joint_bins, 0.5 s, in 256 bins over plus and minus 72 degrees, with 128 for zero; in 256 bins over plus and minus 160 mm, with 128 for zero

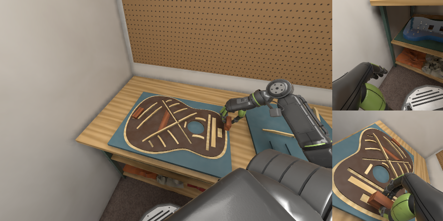R joints -33 53 55 109 93 -90 -48, 280 -482 975, -1 -1 -100, 75 66 -1, 18, tips 15 29 124, 24 62 125, 6 62 126, -10 42 58, -22 41 52. L joints -60 8 14 136 38 -47 1, 145 220 773, -8 -38 -92, -98 -13 14, 96, tips 15 12 123, 21 -106 124, 4 -106 125, -13 -107 122, -28 -104 102. Torso joints 460. Base. Head -29 46. Camera 90 -40 1432, 61 -33 -72, -48 -88 0

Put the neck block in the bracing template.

128 127 118 129 127 134 121 9 128 128 128 128 128 128 128 128 128 128 128 128 128 128 128 128 128 128 128 128 128 128 255 128 128 128 128 128 128 128 128 128 128 128 128 128 128 128 128 128 128 128 128 128
